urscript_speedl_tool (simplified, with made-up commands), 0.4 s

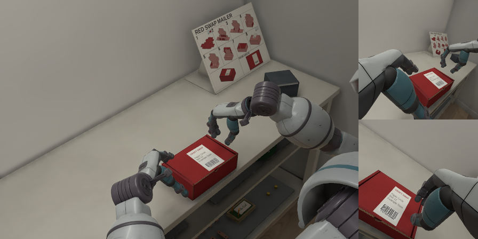R 145 1007 1241, -8 99 7, -74 -10 67, 33, tips 21 31 153, 30 84 155, 6 85 155. L -13 980 1028, 61 70 38, 36 19 -91, 119, tips 21 13 152, 30 -125 155, 6 -130 155. Base. Camera 1154, 0 60 80, 100 0 0

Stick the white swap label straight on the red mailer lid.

right: speedl(in_tool([-0.230, -0.072, -0.084, -0.29, 0.03, -0.21]), a=5)
right: rq_move(126)
right: set_thumb([0.000, -0.022, 0.000])
right: set_index([0.000, 0.024, 0.000])
right: set_middle([0.000, 0.021, 0.000])
left: speedl(in_tool([0.000, 0.000, 0.000, 0.00, 0.00, 0.00]), a=5)
left: rq_move(0)
left: set_thumb([0.000, 0.000, 0.000])
left: set_index([0.000, 0.000, 0.000])
left: set_middle([0.000, 0.000, 0.000])
set_base([0.000, 0.000, 0.000])
